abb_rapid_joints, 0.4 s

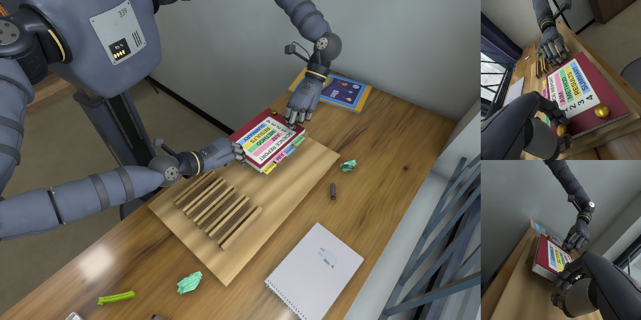R joints 64 52 -99 115 -147 5 -151, 444 -28 46, 20 46 -87, 34 80 50, 9, tips 15 35 124, 21 58 125, 4 59 125, -12 59 122, -28 61 109. L joints 86 44 -103 80 127 -59 -75, 548 176 70, 0 -1 -100, 10 100 -1, 16, tips 16 -31 124, 24 -60 125, 6 -64 125, -9 -40 62, -21 -39 56. Torso joints 709. Camera 714 -415 630, -33 53 -78, 87 50 -3
T_ROB_R: MoveAbsJ [64.2,52.0,-99.2,115.3,-146.6,4.8,-150.9], vmax, fine, tool0;
T_ROB_R: g_MoveTo 8.6;
T_ROB_R: Set_thumb [15.2,34.8,124.1];
T_ROB_R: Set_index [21.0,58.0,125.2];
T_ROB_R: Set_middle [4.1,58.8,125.4];
T_ROB_R: Set_ring [-12.5,59.2,121.9];
T_ROB_R: Set_little [-27.9,60.6,109.5];
T_ROB_L: MoveAbsJ [86.1,43.9,-102.7,79.8,127.4,-59.2,-74.6], vmax, fine, tool0;
T_ROB_L: g_MoveTo 15.7;
T_ROB_L: Set_thumb [16.3,-31.2,123.6];
T_ROB_L: Set_index [23.9,-59.6,124.8];
T_ROB_L: Set_middle [5.6,-64.2,124.9];
T_ROB_L: Set_ring [-9.3,-40.0,62.5];
T_ROB_L: Set_little [-21.0,-39.1,55.9];
Set_torso [709.1];

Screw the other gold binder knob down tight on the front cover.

T_ROB_R: g_MoveTo 8.1;
T_ROB_R: Set_thumb [15.3,35.3,123.7];
T_ROB_R: Set_index [21.0,58.2,125.3];
T_ROB_R: Set_middle [3.1,58.8,124.4];
T_ROB_R: Set_little [-27.8,60.6,109.5];
T_ROB_L: MoveAbsJ [86.0,43.0,-102.6,78.7,127.4,-60.1,-75.3], vmax, fine, tool0;
T_ROB_L: g_MoveTo 17.4;
T_ROB_L: Set_thumb [15.0,-31.6,124.7];
T_ROB_L: Set_index [24.0,-63.1,125.9];
T_ROB_L: Set_middle [6.5,-62.9,125.9];
T_ROB_L: Set_ring [-10.3,-40.0,65.7];
T_ROB_L: Set_little [-21.0,-39.1,59.3];
